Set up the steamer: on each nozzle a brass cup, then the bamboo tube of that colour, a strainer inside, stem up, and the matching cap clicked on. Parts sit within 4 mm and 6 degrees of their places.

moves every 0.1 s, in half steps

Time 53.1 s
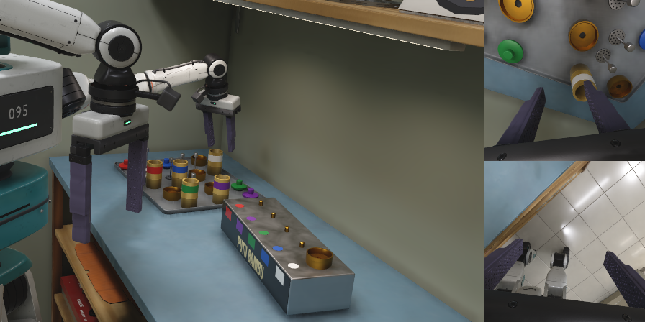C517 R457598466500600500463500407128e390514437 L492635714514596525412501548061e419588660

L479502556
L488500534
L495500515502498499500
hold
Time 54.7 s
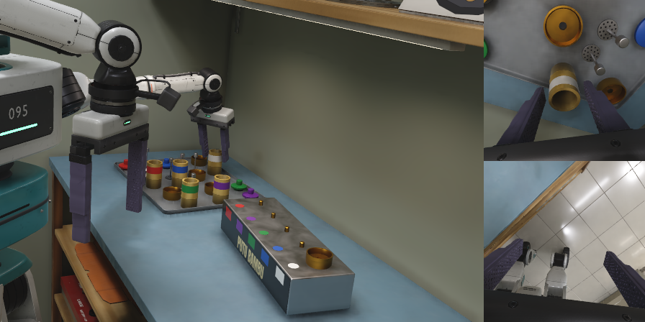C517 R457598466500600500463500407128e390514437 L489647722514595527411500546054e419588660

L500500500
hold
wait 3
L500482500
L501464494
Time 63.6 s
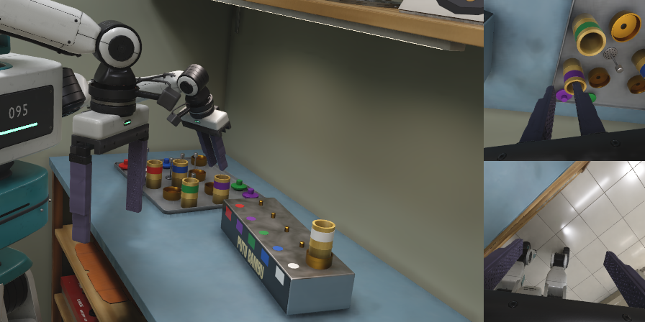C517 R457598466500600500463500407128e390514437 L491630650529589535422501563028e411591660

L436518586504490500500e405526496
L438518582503490498500e414526488
L442516573503492498500e421524484
L454512555504494500500e441516485
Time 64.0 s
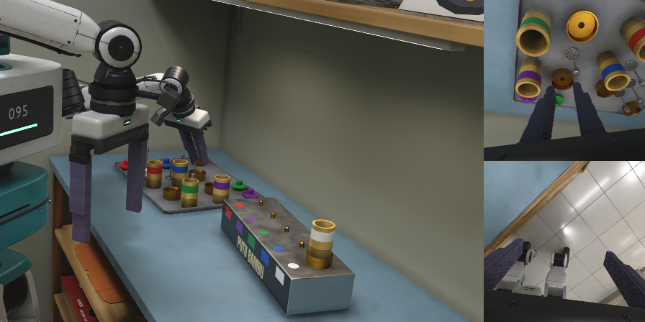C517 R457598466500600500463500407128e390514437 L478634667528588538418501558028e391597658

L469510537e462510489
L484506520
L495502508500498500500
hold
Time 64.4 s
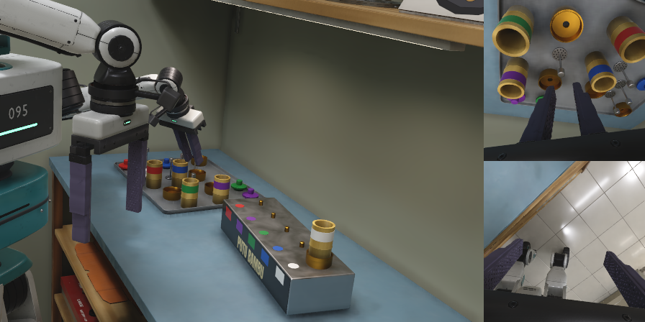C517 R457598466500600500463500407128e390514437 L475635671527588539418500557028e386598657

hold
hold
hold
L503522498
L503542498
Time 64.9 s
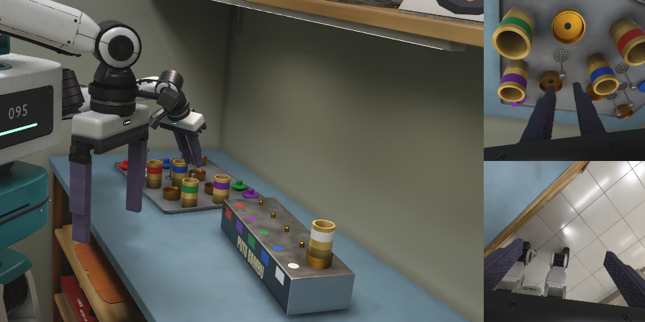C517 R457598466500600500463500407128e390514437 L476638671527588539418500557028e386598657

L503544501
L500536500500500500472e492510495
L500522500
hold
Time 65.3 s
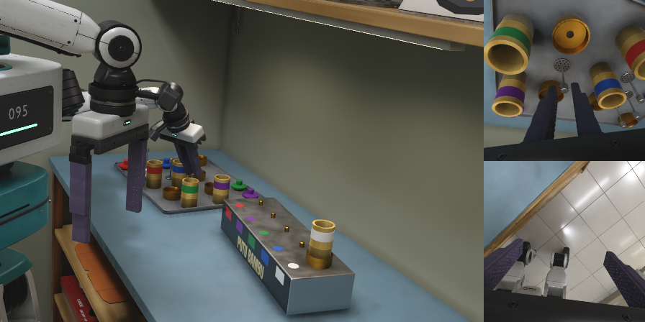C517 R457598466500600500463500407128e390514437 L476644671527588540418500557013e385600656

L500502500
hold
hold
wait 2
L500482500
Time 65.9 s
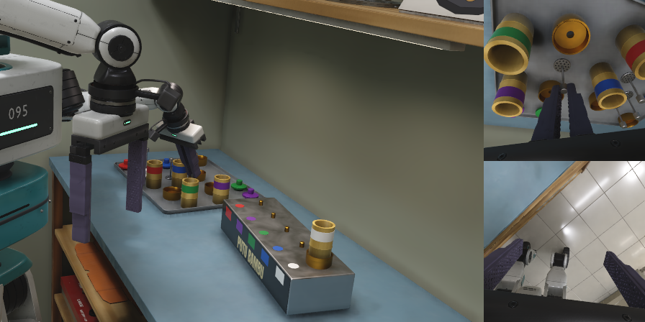C517 R457598466500600500463500407128e390514437 L476644671527588539417500557011e385599656

L502460499
L511436495e525490510
L521420489500502500500
L541416479500502500500
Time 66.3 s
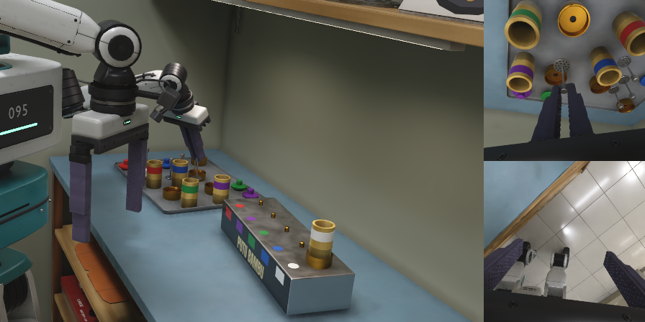C517 R457598466500600500463500407128e390514437 L479629669528588539418500557011e390597658

L559424470500502500500
L575444457500504500500
L585464448502506499500
L591476442502506499500
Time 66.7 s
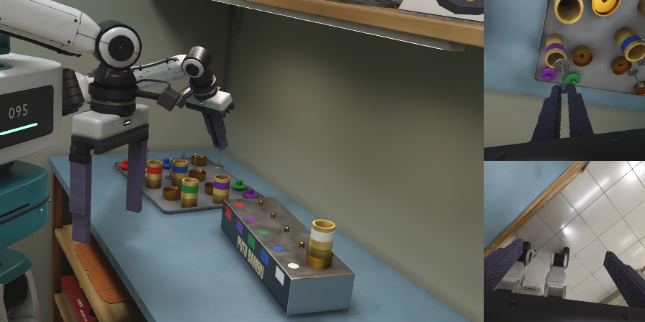C517 R457598466500600500463500407128e390514437 L496618659529588539420500560011e409587661

L592482436500506500500
L589482431500506500500
L584482427501508497500
L580482425501508497500
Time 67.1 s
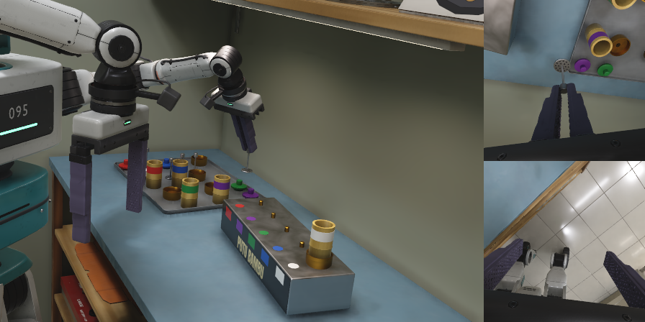C517 R457598466500600500463500407128e390514437 L514615643530588537423500564011e431577658

L578480422499506498500
L574480415499506498500
L567482412500508500500e577460449
L564480410500508500500
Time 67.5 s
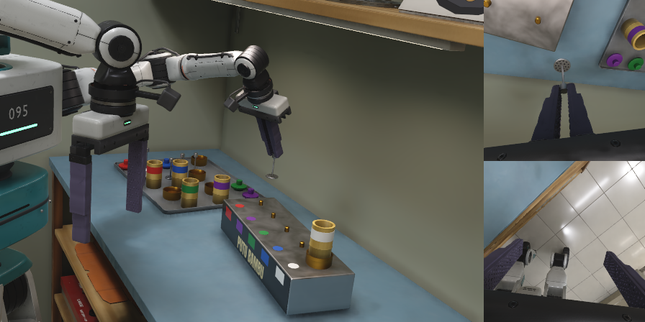C517 R457599466500600500463500407128e390514437 L530611625531588536426499567011e449569647

L560478408499508498500
L552482403499508498500
L545482400501506497500
L540482396499506498500
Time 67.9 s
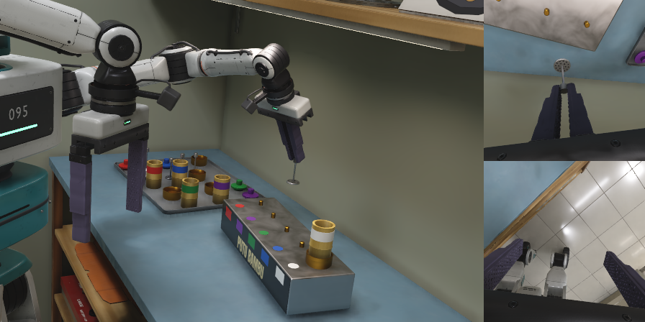C517 R457598466500600500463500407128e390514437 L541606603534588534429500571011e463562633

L535482395500508500500
L529482394500508500500
L523480391499508498500
L516480390499506498500e531476419
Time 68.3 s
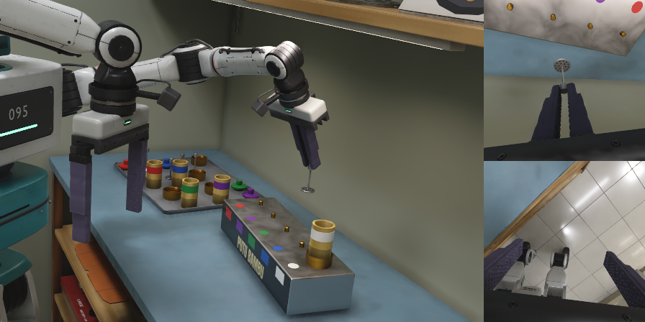C517 R457598466500600500463500407128e390514437 L546602579535588532433500574011e473558615

L511482391500506500500e525474416
L507480389499506498500
L503482389499508498500
L497482391
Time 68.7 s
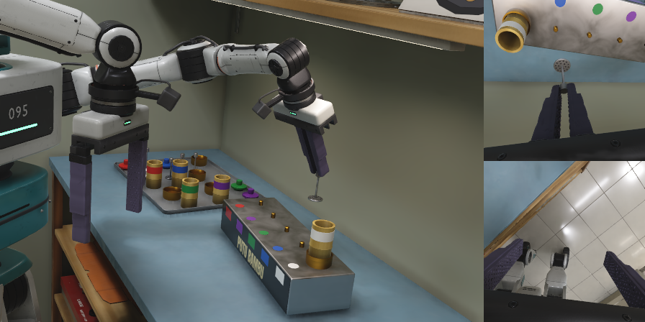C517 R457598466500600500463500407128e390514437 L547598555537588530437500577011e477553596

L492484391500506500500
L488488396500506500500
L488498406501506497500
L491510430501504497500
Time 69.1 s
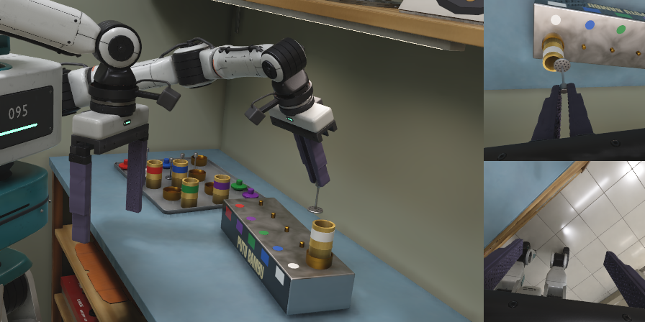C517 R457598466500600500463500407128e390514437 L544597533539587529440500580011e478552577

L493518455
L496514479498502501500
hold
L500500500
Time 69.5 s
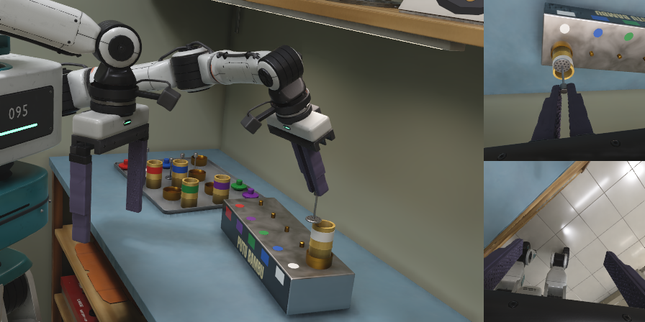C517 R457598466500600500463500407128e390514437 L543599529538588529441500580011e477554572

hold
L504500502
L515500512
L526502522e499496503
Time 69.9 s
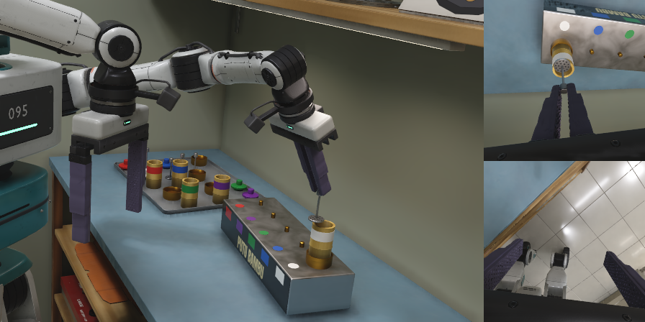C517 R457598466500600500463500407128e390514437 L546599531538588529440500580011e477554572

L527508523
L522512517
L513516509
L504520502
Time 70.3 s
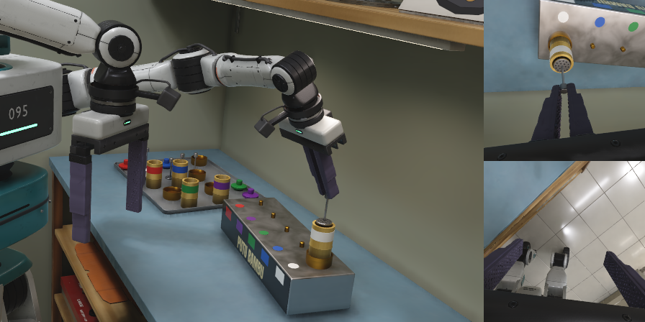C517 R457598466500600500463500407128e390514437 L549602534538588528440500580011e478555573

L500528500
L500534500
L500540500
L500542500
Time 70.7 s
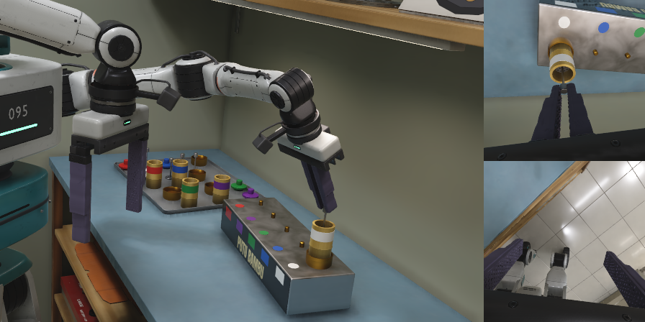C517 R457598466500600500463500407128e390514437 L549610534538588529440500580011e479558574

L500536500
L500526500
L500518500
L500510500
